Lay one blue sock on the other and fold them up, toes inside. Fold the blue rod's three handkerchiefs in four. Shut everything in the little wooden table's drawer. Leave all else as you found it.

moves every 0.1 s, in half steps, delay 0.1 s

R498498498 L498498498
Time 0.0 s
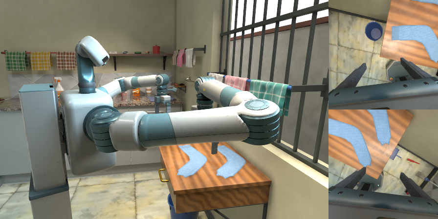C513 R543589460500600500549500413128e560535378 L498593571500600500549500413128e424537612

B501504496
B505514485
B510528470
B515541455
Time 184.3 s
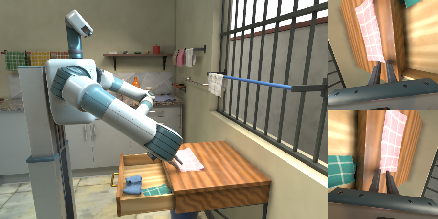C513 R520627493569572511571431509019e499561406 L506627548569572511429569490018e468564624

R499452508513522522500 L503450492514522529500
R496460510516528525500 L506458491513528532500
R494472515518534525500 L512468490515534533500e531408511
R493482517521538524505 L522476489513538530504e525412510
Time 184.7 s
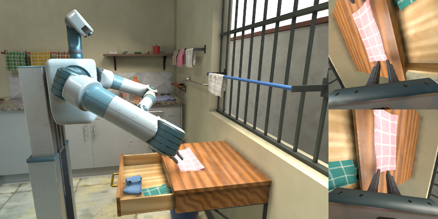C513 R520621494561579509579439496022e501557407 L507621547559581509419559503022e472554624

R493488521521540522500 L532482489514540529500
R492492523521540520500 L542486490514542529500
R492492525521540520500 L550486490514542529500
R492494527519540519504 L556488489514542529505
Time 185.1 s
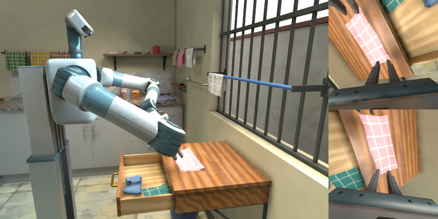C513 R519619497553585506582450473027e502559410 L512619546547588504414544526026e476541625

R491494529519540519500 L559488487514542529500
R489496529521540520503 L561490485514542529500
R491498529521540520500e500518524 L559492485514544527500
R491498531521538520500 L555494483512544526503
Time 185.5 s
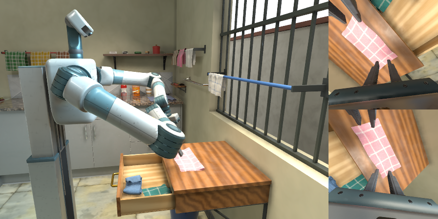C513 R518618501545589505579463451034e502562414 L521617544533594503417528547031e480531622

R493498531517540519500 L550496480510544526500
R493498531515542519500 L544496477508544526500
R493500531514544516500 L541498474504546523500
R495502530512544516500 L537500469502548523500
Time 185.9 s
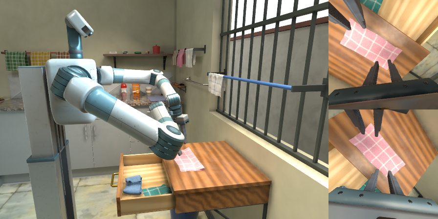C513 R518618506536593505569476432034e502565419 L529617541520598502427513567034e485526616

R497504532512544516500 L534504465499548522500
R499504534512544516500 L533506461499548522500
R498506536512544516500e504510541 L531510458499548522500
R500508536512546516500e510496538 L531512458499548522500
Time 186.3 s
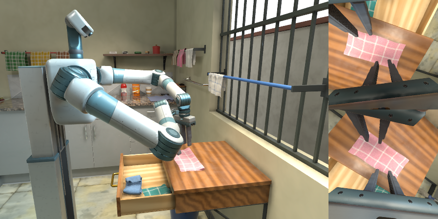C513 R518619511529596503553486416034e501569425 L534618536508600499445505583034e488525609

R500512536512546516500e508496538 L529516456499548522500
R502514537512544514500 L529520456497546522500
R502520539510542514500 L527526458497544520500
R501526535508536511500 L524530463497540518500
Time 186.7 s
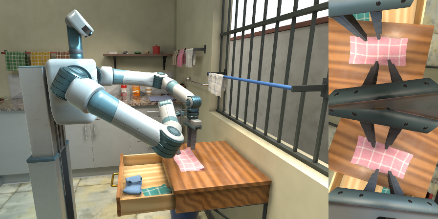C513 R518621516522598502532495405034e502570431 L539621529495600498467501594034e492529598

R502530529507530509500 L517532472498532514500
R501530520505520507500 L511530480496522510500
R500522512504512503500 L504522488
hold
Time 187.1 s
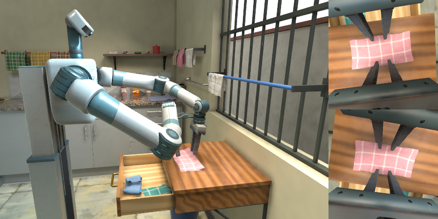C513 R519626521517599503517500401034e501573435 L542626525487599498483500599034e494534587

R497504504500502500500
hold
hold
hold
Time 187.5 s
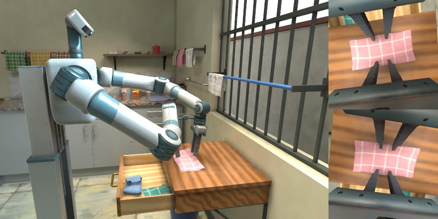C513 R519627521517599503516500401034e500575436 L543627524486599497484500599034e494536585

R500510500 L498510502
R500522502 L498522502
R500530502 L495530503e500516488
R502530502 L496530501
